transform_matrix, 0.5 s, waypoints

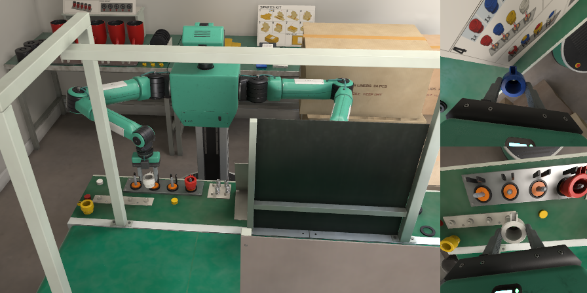R 545 -194 128, 2 0 -100, -10 100 0, 52. L 422 584 118, 0 0 -100, -81 -59 -1, 52. Base. Camera 1988 273 1293, -82 -9 -56, -10 100 -2
right matrix: -0.995 -0.098 0.016 0.545 -0.098 0.995 0.000 -0.194 -0.016 -0.001 -1.000 0.128; gripper: 0.052
left matrix: 0.589 -0.808 0.005 0.422 -0.808 -0.589 0.004 0.584 -0.001 -0.006 -1.000 0.118; gripper: 0.052
base: 0.000 0.000 0.000

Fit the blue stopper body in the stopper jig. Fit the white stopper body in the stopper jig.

right matrix: -0.981 -0.193 0.008 0.476 -0.193 0.981 -0.005 -0.275 -0.007 -0.006 -1.000 0.133; gripper: 0.042
left matrix: -0.129 -0.992 0.003 0.405 -0.992 0.129 0.003 0.479 -0.003 -0.002 -1.000 0.122; gripper: 0.042
base: 0.000 0.000 -0.001
